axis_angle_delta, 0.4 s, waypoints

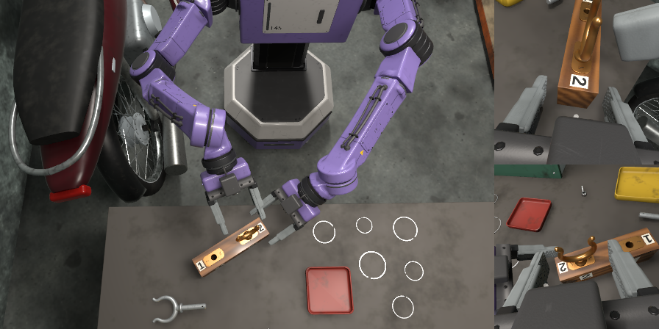R 713 -165 141, 76 30 -57, 37 -93 0, 74. L 714 -110 50, 44 -72 -54, -85 -52 0, 70. Camera 827 -157 921, -29 1 -96, 1 100 0

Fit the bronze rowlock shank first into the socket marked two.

right position: -5.0 -1.9 6.9; rotation: -0.49 0.59 0.65 0.6
left position: -2.5 4.0 6.0; rotation: 0.47 0.86 0.22 0.8; gripper: 7.0
